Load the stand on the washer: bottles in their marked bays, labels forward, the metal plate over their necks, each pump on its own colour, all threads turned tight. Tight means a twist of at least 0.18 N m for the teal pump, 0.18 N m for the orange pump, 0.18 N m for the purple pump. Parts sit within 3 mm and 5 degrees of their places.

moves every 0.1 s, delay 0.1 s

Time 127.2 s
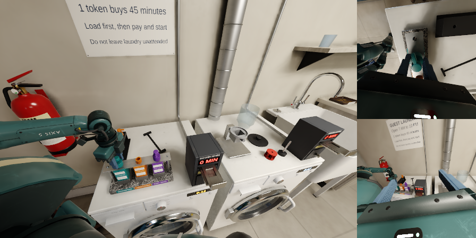C534 R576515257450508587586494550110e620581192 L435611328500600501520499598032e377541283 E525534

Re499500500 L500500500499551501500e500503500
L500500500499551501500
L500500500499551501500
L500500499499551501500
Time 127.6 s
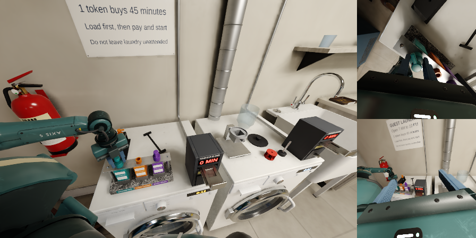C534 R576515257450508587586494550110e620581192 L435611328500600501582499558032e377542284 E525534

L500500499499551501500
L500500500499551501500
L500500500499551501500
L500501499499551502500
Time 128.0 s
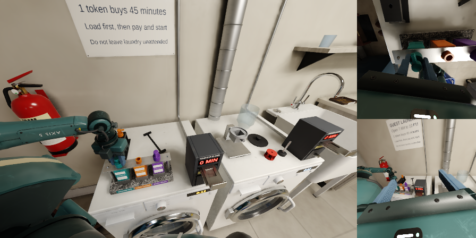C534 R576515257450508587586494550110e620581192 L436611328501600501599499485032e377542283 E525534

L500501499500551502500
L499501500500551501500
L499501500499551501500e500502501
L499501500500551501500
